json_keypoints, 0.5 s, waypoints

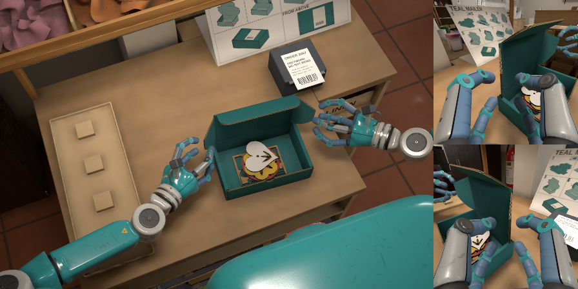R 417 -168 150, 69 70 -18, 41 -59 -70, 40, tips 0 -27 123, 28 0 123, 0 27 123, -27 0 123. L 431 117 150, 63 -76 -18, -46 -55 69, 40, tips 0 27 123, 29 0 123, 0 -27 123, -27 0 123. Base. Camera -56 225 1168, 43 -13 -89, -33 -94 -2
{"right": {"points": [334.3, -252.0, 171.8, 404.9, -150.4, 171.5, 429.8, -185.8, 129.3], "thumb": [0.0, -27.1, 123.2], "index": [28.3, 0.0, 122.8], "middle": [0.0, 26.7, 123.3], "ring": [-27.0, 0.0, 122.9]}, "left": {"points": [355.2, 207.7, 171.0, 416.9, 100.5, 170.8, 445.0, 133.7, 128.9], "thumb": [0.0, 27.0, 123.0], "index": [28.7, 0.0, 122.9], "middle": [0.0, -26.8, 123.1], "ring": [-26.8, 0.0, 122.9]}, "base": [0.0, 0.0, 0.000]}

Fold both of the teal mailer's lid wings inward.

{"right": {"points": [328.8, -272.1, 164.8, 415.2, -183.5, 164.6, 433.9, -222.7, 122.1], "thumb": [0.0, -27.3, 123.0], "index": [27.8, 0.0, 122.9], "middle": [0.0, 27.3, 123.5], "ring": [-27.3, 0.0, 123.0]}, "left": {"points": [351.8, 227.4, 164.0, 430.6, 131.8, 163.9, 452.8, 169.7, 121.4], "thumb": [0.0, 27.1, 123.0], "index": [26.8, 0.0, 122.9], "middle": [0.0, -27.2, 123.2], "ring": [-27.8, 0.0, 122.6]}}
